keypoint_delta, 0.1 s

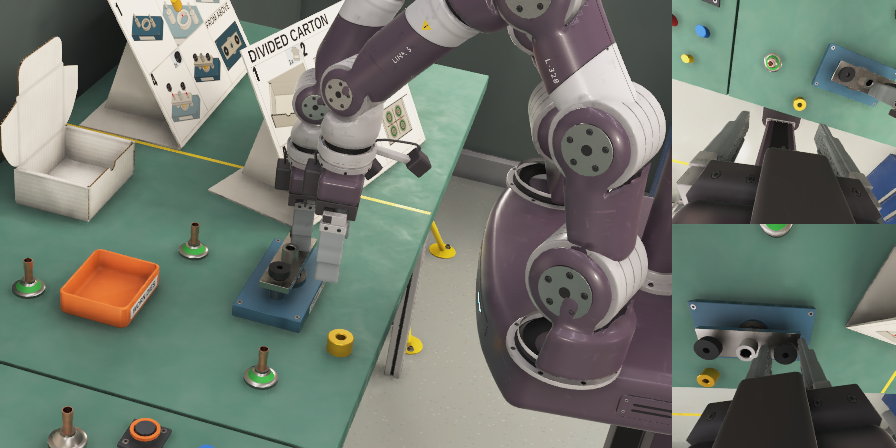R 56 880 1390, 1 100 0, 2 0 100, 39. L 88 758 1169, 0 100 -1, 13 1 99, 94. Base. Camera 948, 6 52 85, 99 -12 0

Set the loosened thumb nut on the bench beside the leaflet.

R500500500473500508528500493 L500500500
